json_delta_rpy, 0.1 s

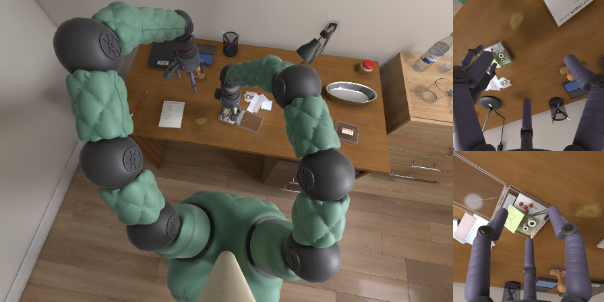R 557 84 85, 1 0 -100, -78 63 0, 62. L 584 239 240, 0 -2 -100, 11 99 -1, 98. Camera 32 12 947, 36 6 -93, 16 -99 0

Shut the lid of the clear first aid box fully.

{"right": {"position": {"x": -24.0, "y": -14.9, "z": 0.6}, "grip": 0.88}, "left": {"position": {"x": -1.5, "y": -23.7, "z": -13.3}, "rotation": {"roll": -0.4, "pitch": -0.2, "yaw": -4.7}, "grip": 0.78}}
